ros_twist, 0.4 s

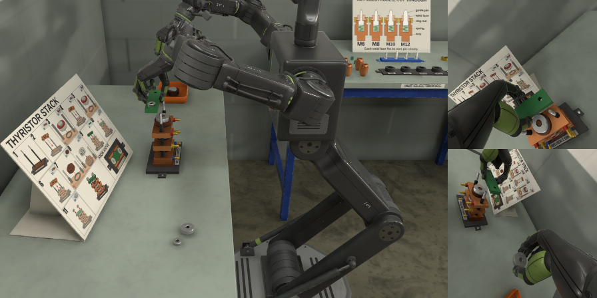R 425 -278 225, 4 -5 -100, 81 59 1, 25, tips 15 25 125, 20 67 126, 4 65 125, -12 59 122, -27 61 110. L 455 11 209, 0 1 -100, -100 4 0, 29, tips 16 -25 124, 25 -69 125, 8 -69 125, -10 -43 56, -22 -41 51. Base. Camera 290 1220 755, -3 -86 -51, -100 3 2

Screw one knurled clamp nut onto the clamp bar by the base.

right_twist: {linear: {x: 0.000, y: 0.000, z: 0.000}, angular: {x: 0.00, y: 0.00, z: 0.00}}
right_gripper: {position: 0.010}
right_thumb: {thumb_x: 0.000, thumb_y: 0.000, thumb_z: 0.000}
right_index: {index_x: 0.000, index_y: 0.000, index_z: 0.000}
right_middle: {middle_x: 0.000, middle_y: 0.000, middle_z: 0.000}
right_ring: {ring_x: 0.000, ring_y: 0.000, ring_z: 0.000}
right_little: {little_x: 0.000, little_y: 0.000, little_z: 0.000}
left_twist: {linear: {x: -0.024, y: -0.001, z: -0.002}, angular: {x: 0.04, y: 0.01, z: 0.02}}
left_gripper: {position: 0.015}
left_thumb: {thumb_x: 0.000, thumb_y: 0.000, thumb_z: 0.000}
left_index: {index_x: 0.000, index_y: 0.000, index_z: 0.000}
left_middle: {middle_x: 0.000, middle_y: 0.000, middle_z: 0.000}
left_ring: {ring_x: 0.000, ring_y: 0.000, ring_z: 0.000}
left_little: {little_x: 0.000, little_y: 0.000, little_z: 0.000}
cmd_vel: {linear: {x: 0.000, y: 0.000}, angular: {z: 0.000}}
